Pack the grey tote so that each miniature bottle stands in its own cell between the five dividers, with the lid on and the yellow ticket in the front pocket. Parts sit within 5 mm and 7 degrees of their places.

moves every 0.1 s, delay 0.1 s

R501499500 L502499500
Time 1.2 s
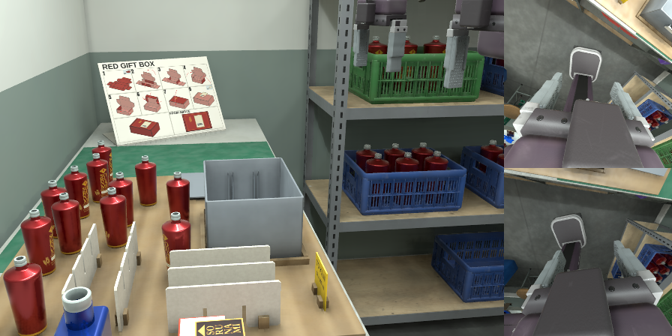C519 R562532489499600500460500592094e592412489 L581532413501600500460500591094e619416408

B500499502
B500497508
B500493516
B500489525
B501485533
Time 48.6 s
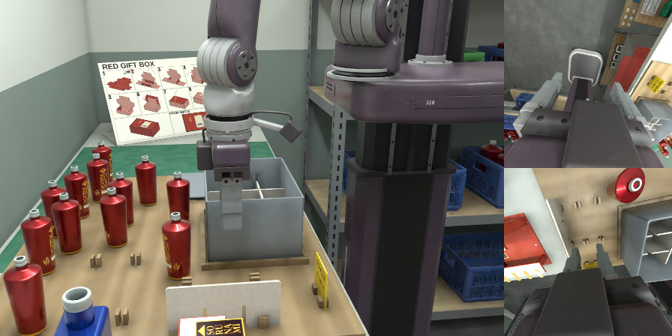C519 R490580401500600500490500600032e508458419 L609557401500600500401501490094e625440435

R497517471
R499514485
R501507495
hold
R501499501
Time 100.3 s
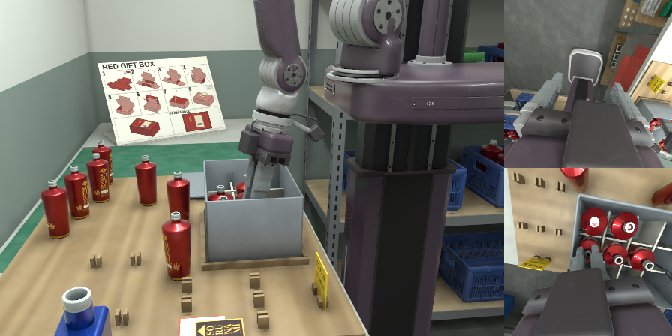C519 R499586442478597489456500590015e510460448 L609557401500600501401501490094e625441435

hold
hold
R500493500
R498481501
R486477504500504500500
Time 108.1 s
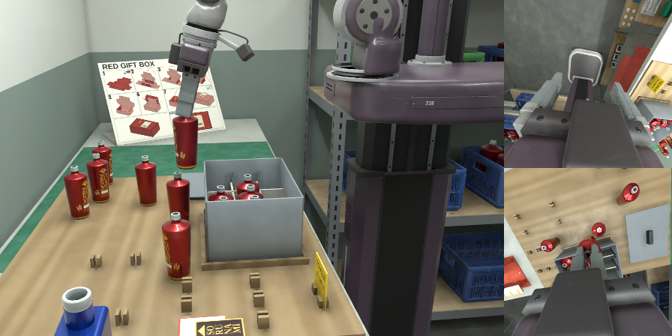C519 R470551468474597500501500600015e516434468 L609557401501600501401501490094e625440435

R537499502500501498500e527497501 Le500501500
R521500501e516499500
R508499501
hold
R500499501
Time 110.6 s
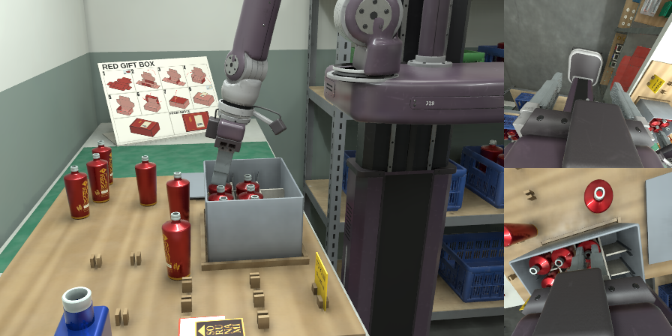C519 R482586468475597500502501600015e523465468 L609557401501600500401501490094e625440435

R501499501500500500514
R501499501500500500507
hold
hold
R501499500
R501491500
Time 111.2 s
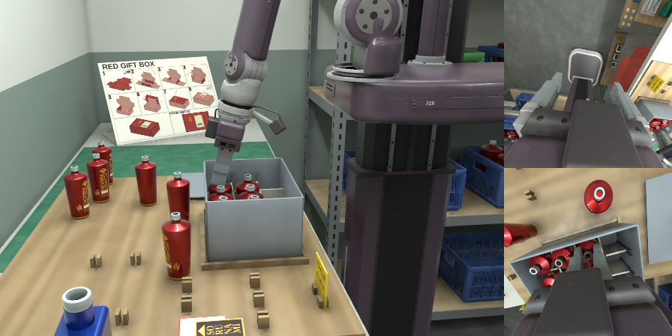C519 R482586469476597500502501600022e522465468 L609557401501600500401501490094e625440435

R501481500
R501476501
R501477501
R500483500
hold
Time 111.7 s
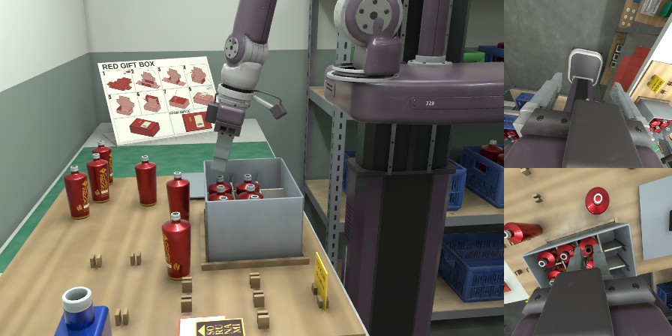C519 R482576469475597500502501600022e523455468 L609557401501600500401501490094e625441435

hold
R501500501
hold
hold
hold
B494501500
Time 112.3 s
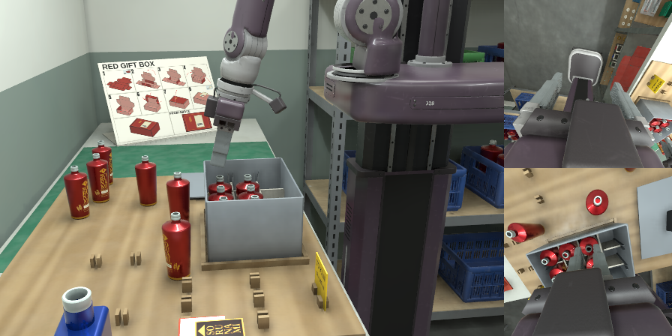C519 R482575468476597500502501600022e522455468 L609557401501600500401501490094e625440435

B482502500
B468503501
B455503501
B446504501
B441505500
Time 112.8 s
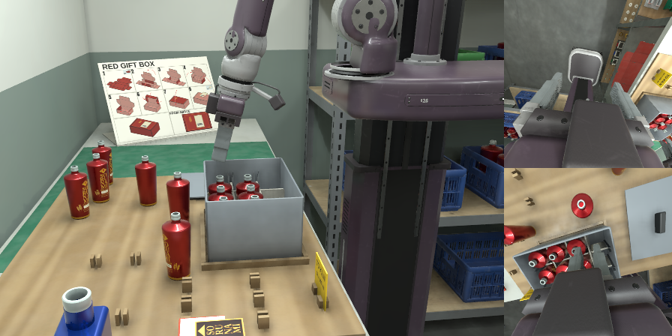C519 R482575480475597500502500600022e522455481 L609557412500600501401501490094e625440448

R501499499 B439506500
B442505501
B451504501
B461503501
B474502500
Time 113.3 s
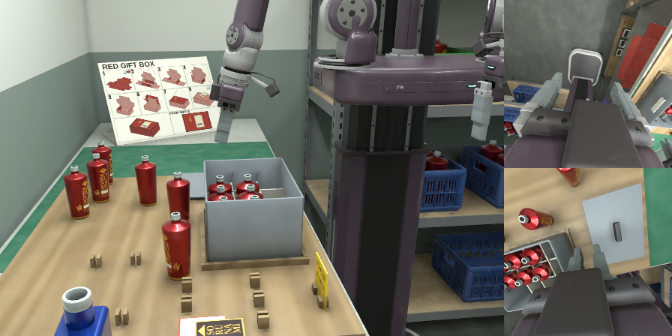C519 R482575511476597499501501600022e522455510 L608556444500600500401500490094e625441477

B488501500
hold
hold
hold
hold
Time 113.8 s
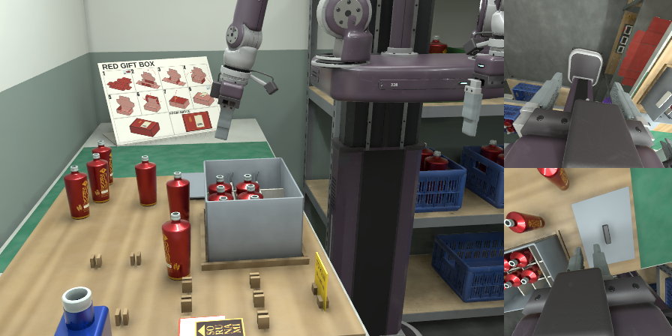C519 R481575516476597500501500600022e521455517 L608557450500600501401501489094e624441484

hold
hold
hold
hold
R499499488499499499500
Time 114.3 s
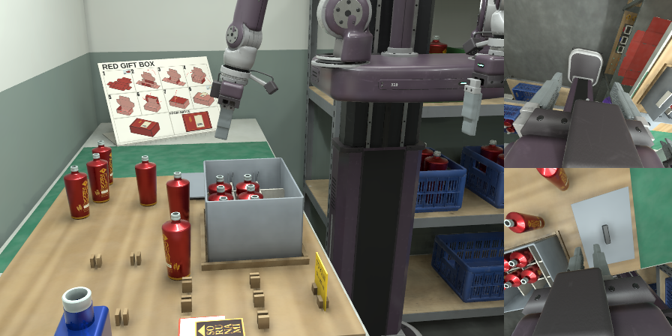C519 R481575517476597500501501600022e521455517 L608557450501600500401501490094e624440484

R497499475498499498500
R495500462498499497500
R494500456497498496500
R496499469
hold
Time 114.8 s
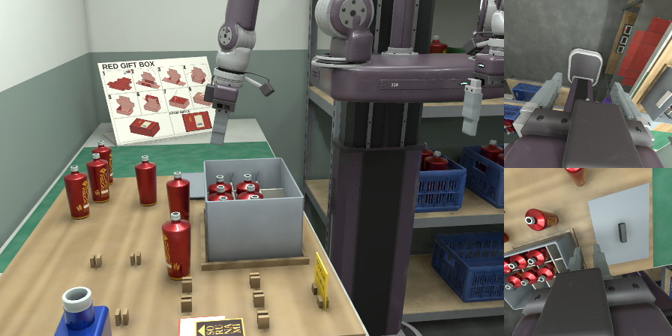C519 R479576503480598497500503600022e513453509 L608557450500600500401500490094e624440484

R501498499
hold
hold
hold
hold
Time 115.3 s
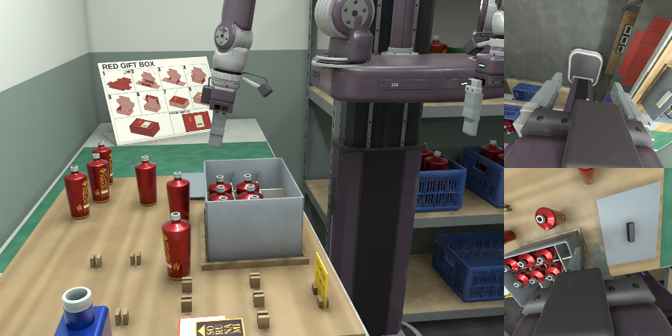C519 R479575500480598496499504600022e512453507 L609557450500600500401500489094e625440484

R500499495500500499520
R498499477499499498500
R495499458499498496500e485500472 Le500500500
R492500449499498496500e491504469 Le500500500
R491500447500498495500
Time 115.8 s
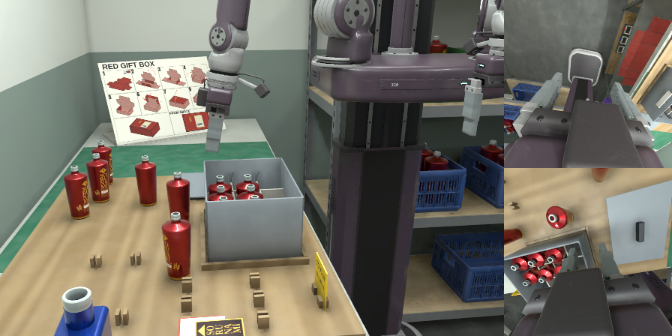C519 R477575490483598494498505600042e507452501 L608557450500600500401500490094e624440484

R489498443502498495500
R489497443502498496500
R492498445500498497500
R492499446500498497500
R492500447501498496500
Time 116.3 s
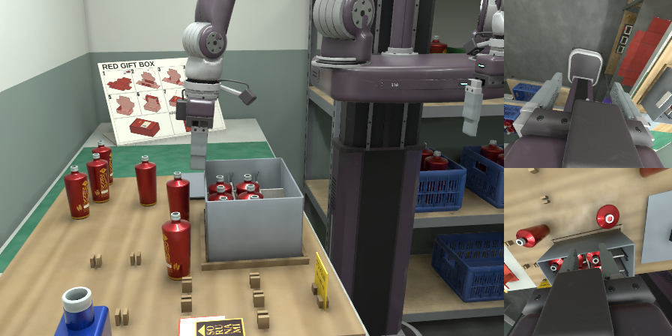C519 R473576462491600495495504600042e506458485 L608557450500600500401500490094e625440484

R493500448501498496500
R492500447501498497500
R493500450501498498500
R494500459501498498500
R496501471
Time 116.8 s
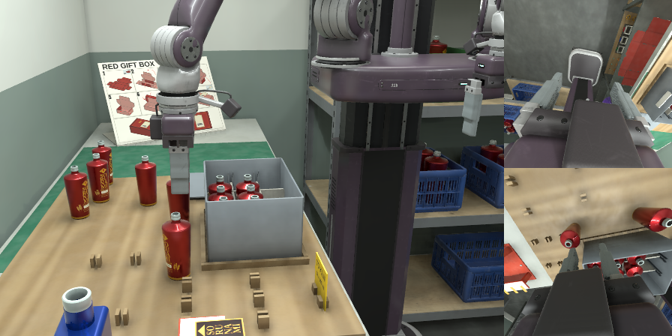C519 R468576432498600500491500600042e504471467 L608557450500600500401501490094e625440484

R498500485
R500499496499500500500
hold
hold
hold
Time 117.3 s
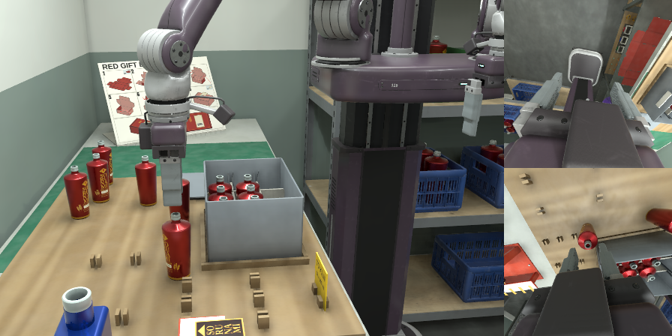C519 R467577426499600500490500600042e503474465 L608557450500600500401501490094e625440484

R501507501
R502515501
R502520501
R501518501
R501514501
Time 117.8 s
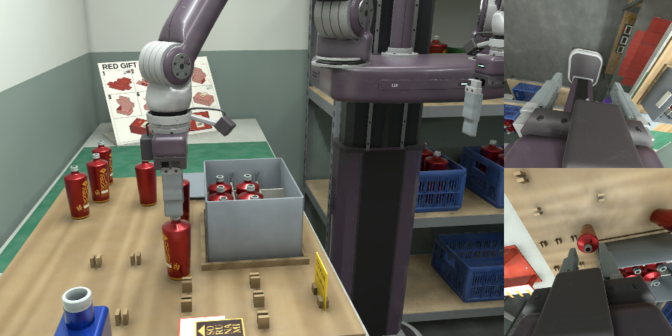C519 R467584426499600500490500600042e502479464 L608557450500600501401501490094e625440484

R501508501
R502504501
R501500501
hold
R501498501499500500460
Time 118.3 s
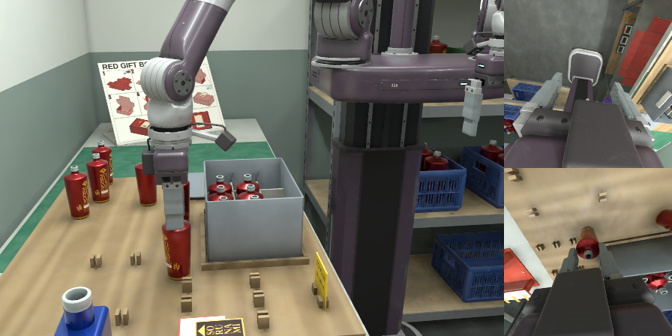C519 R468587426499600499490500600042e501481463 L608557450500600501401501490094e625440484

R501499501499500500460
R501499501500500500469
hold
hold
R501498501
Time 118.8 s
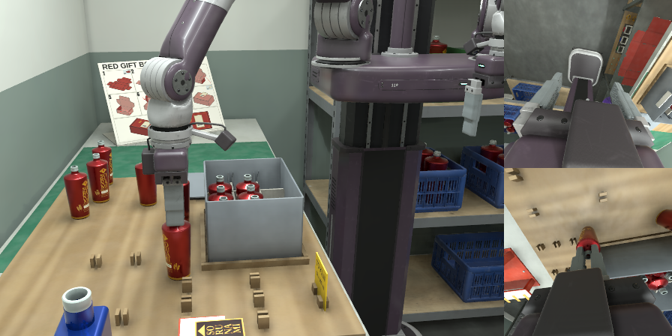C519 R468587426499600499490501600015e501481463 L608557450500600501401501490094e625440484

R501496502
R501485502
R500472501
R501457501
R501447502
R501442502
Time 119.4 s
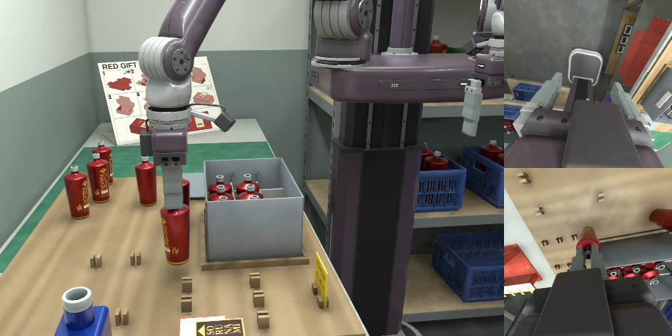C519 R467577426499600499490501600015e503473466 L608557450501600501401501490094e625440484

R503444502
R515455506
R529468511
R542482516
R550493519
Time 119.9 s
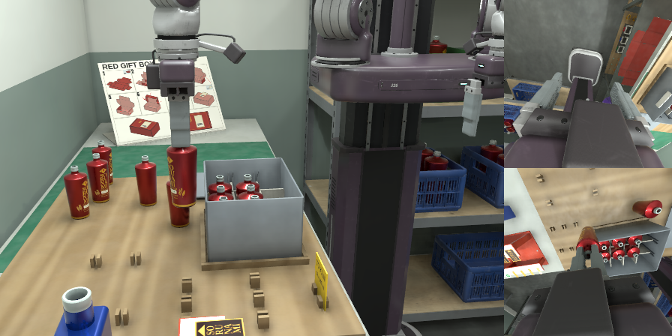C519 R473553428499600499490501599015e512456473 L608557450501600501401501490094e625440484

R553498520
R554498520
R554498520
R552499520
R544499518
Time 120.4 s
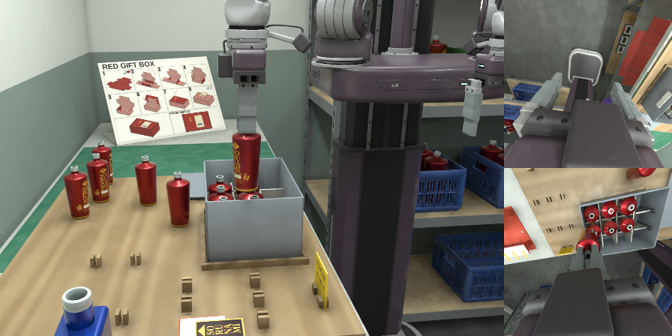C519 R503551439499600499490501600015e530443482 L608557450501600501401501490094e624440484

R534499514
R519499508
hold
hold
hold
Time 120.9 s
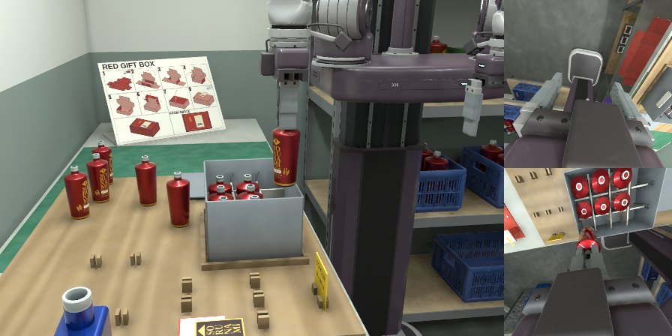C519 R514551443499600499490501600015e534441484 L608557450500600501401501490094e624441484

hold
hold
hold
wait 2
R502498502
R502498502
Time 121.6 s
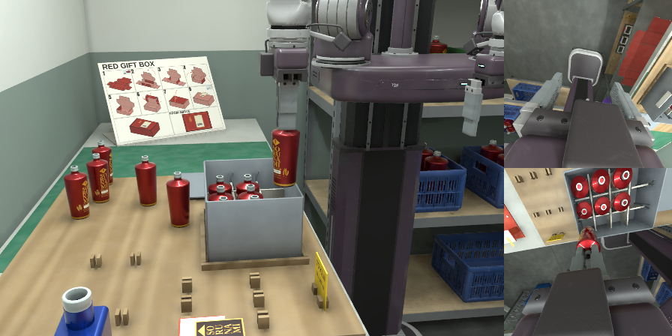C519 R514551443500600499490501600015e535441484 L608557450501600501401501490094e624441484

hold
hold
R500509501
R500522501
R501534501
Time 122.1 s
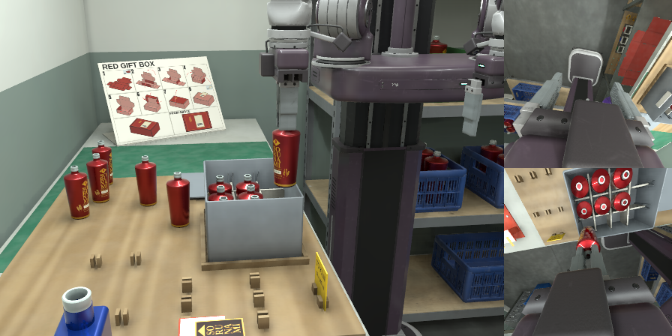C519 R514553443500600499490501600015e534442484 L608557450500600501401501490094e624440484

R501541501
R501544501
R501544501499500500500
R502538502
R502531502
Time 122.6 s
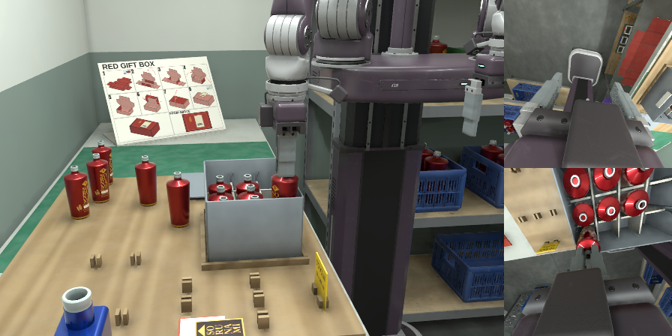C519 R514575443500600499490501600015e528455471 L608557450500600501401501490094e624440484

R501522502
R501515502
hold
R501501501
hold
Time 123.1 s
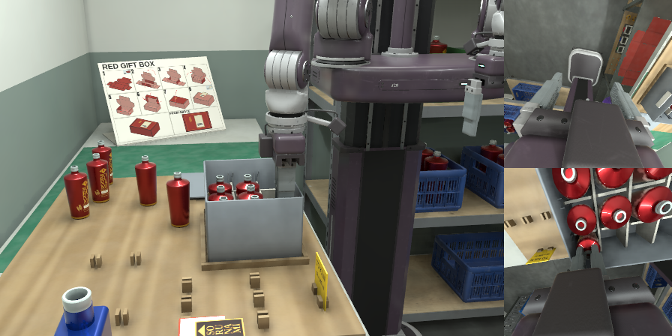C519 R514586443500600499490501600015e525463466 L608557450500600501401501490094e624440484

hold
hold
R501499501500500500514
R501499501500500500507
hold
hold
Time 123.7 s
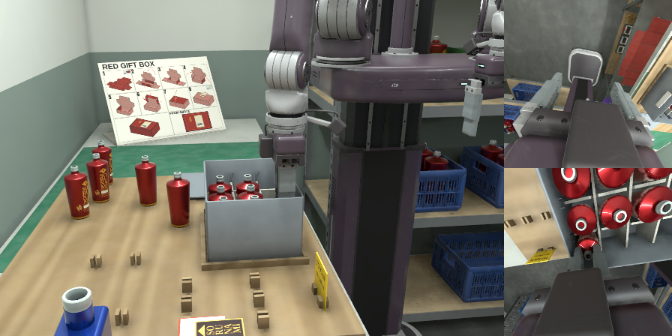C519 R514586443500600499490501600022e525463466 L608557450500600501401501490094e624440484

R501493501
R501481501
R491477508
R474482519
R460489526500500500520
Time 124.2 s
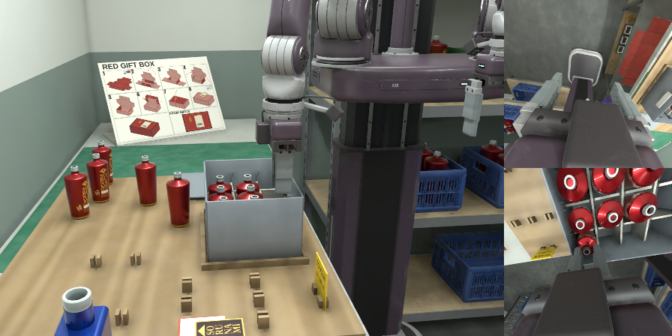C519 R509579446500600499490501600022e523457471 L609557450500600501401500490094e624440484

R455494529
R455497530
R455497530
R455497530
R455498530
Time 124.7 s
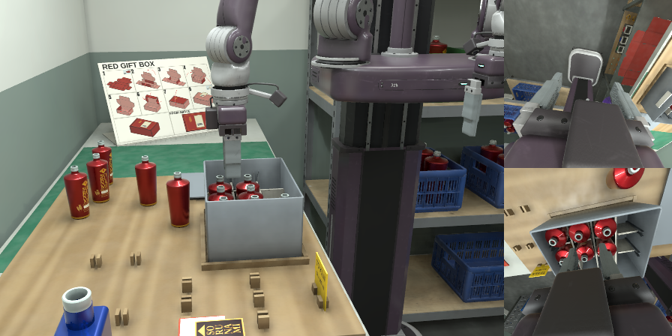C519 R488577460500600498490502600042e512457480 L608557450500600501401501490094e624441484

R455499531
R454499531
R459499527
R467499522
R479499515501500501500
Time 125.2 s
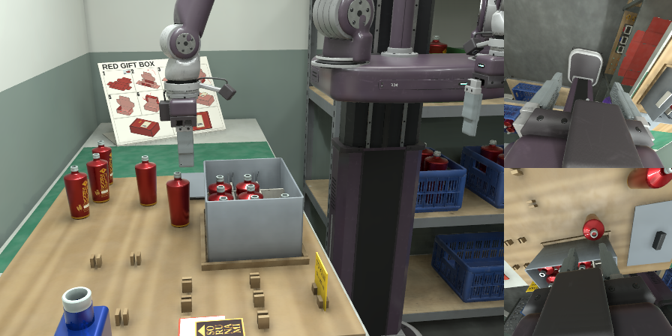C519 R463577475500600498490502599042e498461492 L608557450500600501401501490094e625440484

hold
hold
R501499501
hold
R500499501
R500499501
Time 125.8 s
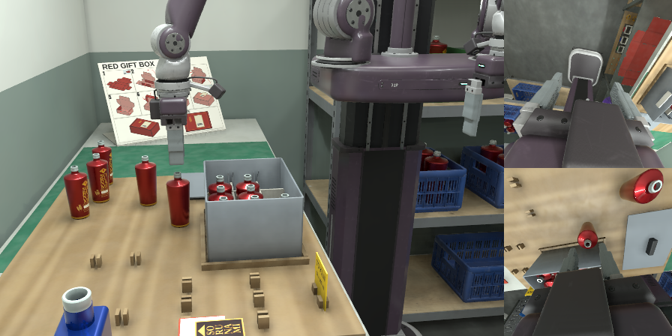C519 R461577477500600499490501599042e497461493 L608557450500600501401501490094e625440484

hold
hold
R501507500
R500516500
R500520500
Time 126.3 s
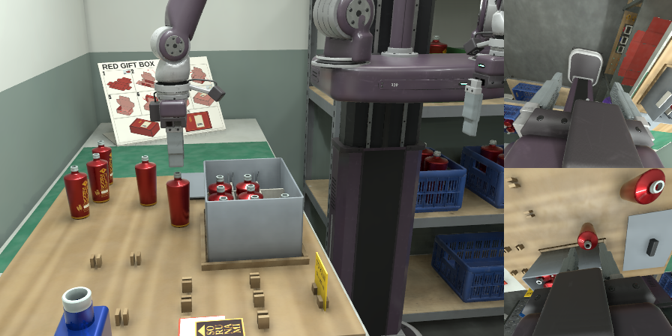C519 R461580476500600499490501600042e495464492 L608557450500600501401500490094e625440484

R501518501
R502514501
R502509501
hold
hold
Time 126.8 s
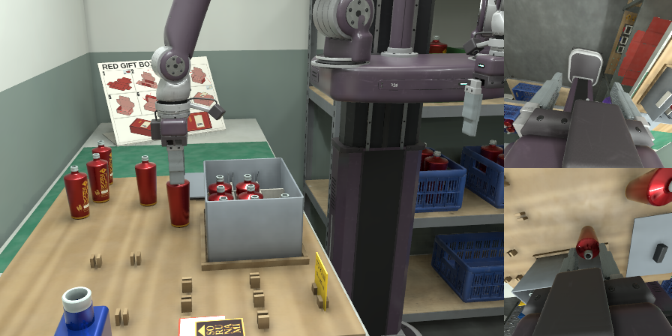C519 R461587476500600499490501600042e493469491 L608557450500600501401501490094e625440484

R500499501
R500499501500500500460
R500499501500500500460
R501499501500500500475
hold
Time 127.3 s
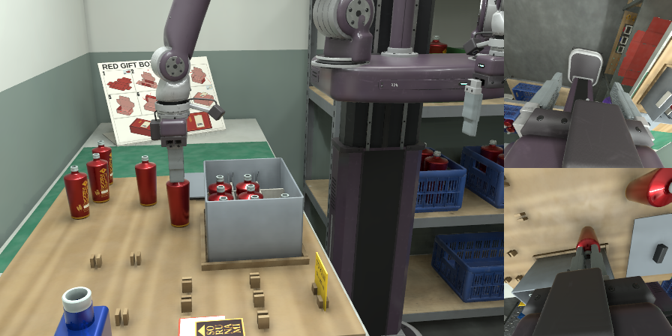C519 R461587476500600499490500600015e493469491 L608557450500600501401501490094e625440484

hold
R501498501
R501492501
R501482501
R502469501
R503457501
R503450500
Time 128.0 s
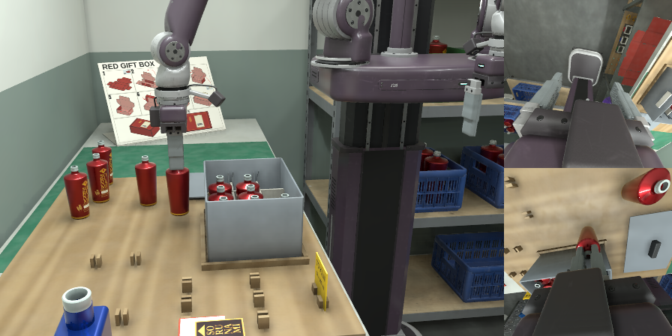C519 R461578476499600499490501600015e495464492 L608557450501600501401501490094e625440484

R504448500
R508451498
R515455495
R527466491
R539483486
